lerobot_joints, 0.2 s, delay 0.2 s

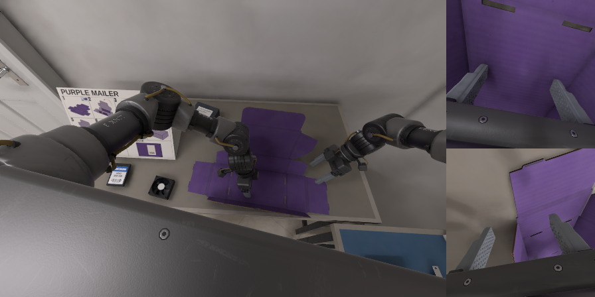R joints 74 33 -120 64 -47 35 33, 496 -282 846, -28 45 -85, -96 -14 25, 80. L joints 65 5 -110 90 -52 -24 82, 394 -25 821, 2 -24 -97, 100 7 0, 91. Torso joints 871. Base. Camera 116 16 1550, 49 12 -86, 24 -97 0
{"right_j1.pos": 74.0, "right_j2.pos": 33.2, "right_j3.pos": -120.2, "right_j4.pos": 64.3, "right_j5.pos": -46.7, "right_j6.pos": 35.2, "right_j7.pos": 32.5, "right_grip.pos": 73, "left_j1.pos": 64.5, "left_j2.pos": 4.9, "left_j3.pos": -109.8, "left_j4.pos": 89.9, "left_j5.pos": -52.4, "left_j6.pos": -24.3, "left_j7.pos": 82.0, "left_grip.pos": 83, "t1.pos": 871.2, "forward.pos": 0.0, "left.pos": 0.0, "turn_left.pos": 0.0}

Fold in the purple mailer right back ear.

{"right_j1.pos": 73.8, "right_j2.pos": 33.8, "right_j3.pos": -117.8, "right_j4.pos": 69.2, "right_j5.pos": -46.6, "right_j6.pos": 30.5, "right_j7.pos": 35.9, "right_grip.pos": 73, "left_j1.pos": 64.2, "left_j2.pos": 4.9, "left_j3.pos": -110.0, "left_j4.pos": 89.4, "left_j5.pos": -52.0, "left_j6.pos": -24.3, "left_j7.pos": 81.5, "left_grip.pos": 83, "t1.pos": 871.2, "forward.pos": 0.1, "left.pos": 0.0, "turn_left.pos": 0.0}
